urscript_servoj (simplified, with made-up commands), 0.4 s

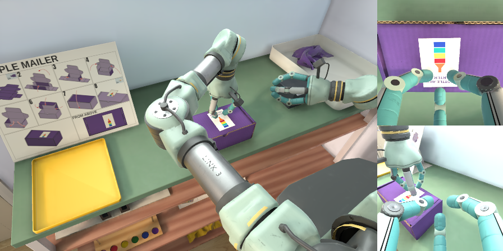R joints 90 62 -108 135 5 -38 -140, 515 -128 182, 73 63 -26, 46 -74 -49, 24, tips 0 -19 146, 17 10 146, -18 10 147. L joints 85 13 -78 76 -141 122 140, 570 42 103, 3 0 -100, -51 86 -2, 25, tips 0 20 146, 18 -10 147, -17 -10 146. Torso joints 318. Base. Camera 68 387 665, 62 -29 -73, -42 -91 0
right: servoj([1.5778, 1.0853, -1.8914, 2.3574, 0.0925, -0.6681, -2.4418])
right: rq_move(212)
right: set_thumb([0.000, -0.019, 0.146])
right: set_index([0.017, 0.010, 0.146])
right: set_middle([-0.018, 0.010, 0.147])
left: servoj([1.4866, 0.2310, -1.3552, 1.3281, -2.4645, 2.1312, 2.4379])
left: rq_move(211)
left: set_thumb([0.000, 0.020, 0.146])
left: set_index([0.018, -0.010, 0.147])
left: set_middle([-0.017, -0.010, 0.146])
set_torso([0.318])
set_base([0.000, 0.000, 0.0000])

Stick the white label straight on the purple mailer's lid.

right: servoj([1.5769, 1.0850, -1.8913, 2.3566, 0.0917, -0.6673, -2.4417])
right: set_thumb([0.000, -0.020, 0.146])
left: servoj([1.4580, 0.2324, -1.3560, 1.3346, -2.4751, 2.1118, 2.4510])
left: rq_move(210)
left: set_index([0.018, -0.011, 0.147])
left: set_middle([-0.017, -0.011, 0.146])
set_base([0.000, 0.000, 0.0002])
